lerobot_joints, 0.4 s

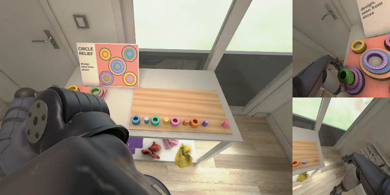R joints 91 35 -64 117 -115 105 -108, 499 -101 450, 0 0 -100, 100 0 0, 96, tips 15 -12 123, 21 106 124, 4 106 125, -13 107 122, -28 104 102. L joints -51 18 75 90 40 -54 20, -34 742 100, -1 1 -100, -12 -99 -1, 42, tips 15 -16 124, 24 -74 125, 6 -73 125, -10 -43 56, -22 -42 51. Torso joints 807. Base. Head 49 52. Camera 100 57 711, 40 47 -79, 75 -66 0
{"right_j1.pos": 91.0, "right_j2.pos": 34.5, "right_j3.pos": -64.3, "right_j4.pos": 117.1, "right_j5.pos": -115.1, "right_j6.pos": 105.4, "right_j7.pos": -107.6, "right_grip.pos": 100, "right_thumb_x.pos": 15.0, "right_thumb_y.pos": -11.9, "right_thumb_z.pos": 123.1, "right_index_x.pos": 21.1, "right_index_y.pos": 105.6, "right_index_z.pos": 124.2, "right_middle_x.pos": 4.0, "right_middle_y.pos": 106.2, "right_middle_z.pos": 125.3, "right_ring_x.pos": -12.5, "right_ring_y.pos": 106.7, "right_ring_z.pos": 121.6, "right_little_x.pos": -28.2, "right_little_y.pos": 104.4, "right_little_z.pos": 102.2, "left_j1.pos": -50.9, "left_j2.pos": 18.2, "left_j3.pos": 75.3, "left_j4.pos": 89.6, "left_j5.pos": 40.3, "left_j6.pos": -54.0, "left_j7.pos": 20.4, "left_grip.pos": 44, "left_thumb_x.pos": 15.0, "left_thumb_y.pos": -16.1, "left_thumb_z.pos": 124.1, "left_index_x.pos": 23.6, "left_index_y.pos": -74.4, "left_index_z.pos": 125.4, "left_middle_x.pos": 6.4, "left_middle_y.pos": -72.9, "left_middle_z.pos": 125.2, "left_ring_x.pos": -9.8, "left_ring_y.pos": -43.2, "left_ring_z.pos": 55.9, "left_little_x.pos": -21.9, "left_little_y.pos": -41.9, "left_little_z.pos": 51.1, "t1.pos": 806.8, "forward.pos": 0.0, "left.pos": 0.0, "turn_left.pos": 0.0, "pan.pos": 49.0, "tilt.pos": 51.9}

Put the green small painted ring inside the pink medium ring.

{"right_j1.pos": 90.9, "right_j2.pos": 34.6, "right_j3.pos": -64.3, "right_j4.pos": 117.1, "right_j5.pos": -115.1, "right_j6.pos": 105.4, "right_j7.pos": -107.7, "right_grip.pos": 100, "right_thumb_x.pos": 14.9, "right_thumb_y.pos": -11.9, "right_thumb_z.pos": 123.1, "right_index_x.pos": 21.1, "right_index_y.pos": 105.6, "right_index_z.pos": 124.2, "right_middle_x.pos": 3.9, "right_middle_y.pos": 106.2, "right_middle_z.pos": 125.3, "right_ring_x.pos": -12.6, "right_ring_y.pos": 106.7, "right_ring_z.pos": 121.6, "right_little_x.pos": -28.2, "right_little_y.pos": 104.3, "right_little_z.pos": 102.2, "left_j1.pos": -45.4, "left_j2.pos": 17.5, "left_j3.pos": 75.2, "left_j4.pos": 90.1, "left_j5.pos": 28.3, "left_j6.pos": -58.8, "left_j7.pos": 32.7, "left_grip.pos": 29, "left_thumb_x.pos": 16.2, "left_thumb_y.pos": -37.1, "left_thumb_z.pos": 120.2, "left_index_x.pos": 22.9, "left_index_y.pos": -63.6, "left_index_z.pos": 123.4, "left_middle_x.pos": 6.2, "left_middle_y.pos": -63.3, "left_middle_z.pos": 122.9, "left_ring_x.pos": -10.0, "left_ring_y.pos": -42.5, "left_ring_z.pos": 56.0, "left_little_x.pos": -21.4, "left_little_y.pos": -41.6, "left_little_z.pos": 51.0, "t1.pos": 806.8, "forward.pos": 0.0, "left.pos": 0.1, "turn_left.pos": 0.0, "pan.pos": 49.0, "tilt.pos": 51.9}
